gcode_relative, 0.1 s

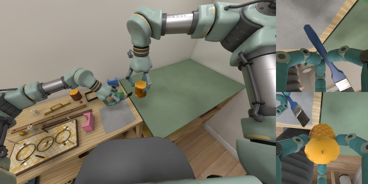R 457 -39 251, 0 0 -100, 0 -100 0, 56, tips 0 -34 146, 30 18 146, -35 20 146. L 470 91 103, 0 -59 -81, 99 -12 9, 7, tips 0 18 133, 8 -6 131, -3 -6 132. Base. Head -4 45. Camera 108 -4 548, 70 -5 -71, -6 -100 0

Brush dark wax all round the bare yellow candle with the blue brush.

T1 G91 G1 X-0.2 Y0.2 Z0.4 A-0.1 B0.5 C6.5 S41.4
T2 G91 G1 X1.3 Y1.0 Z8.2 A0.0 B0.0 C0.0 S0.0
